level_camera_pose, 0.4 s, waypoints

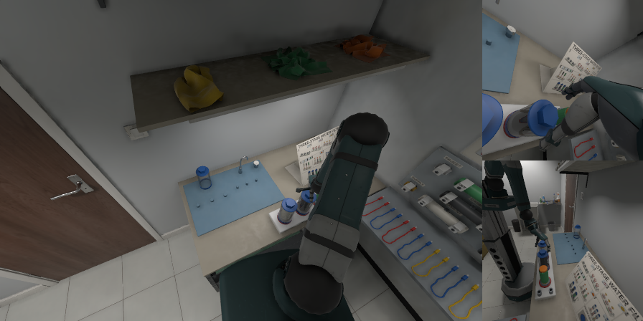R 366 837 522, 16 99 -4, 25 0 97, 96, tips 15 -9 124, 23 104 125, 6 102 126. Base. Head -10 49. Camera 1078, 0 75 66, 100 0 0
R591709380516599496525500597096t500500500i500500500m500500500 B500500500 E500500

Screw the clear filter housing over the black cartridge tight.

R591715381515599496524500597090t500503501i500493501m500499500
